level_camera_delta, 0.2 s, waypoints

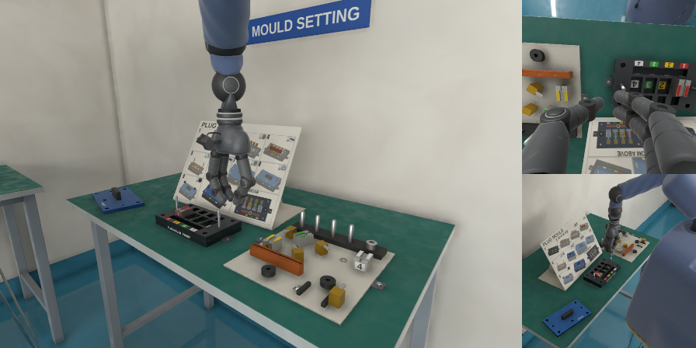R -74 243 706, -1 100 0, -76 -1 65, 15, tips 0 -19 177, 15 18 178, -15 18 178. Base. Camera 1136, 0 26 97, 100 1 0

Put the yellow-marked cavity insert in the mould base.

R550505466499500499501t500501500i500499500m500500500 B500500500
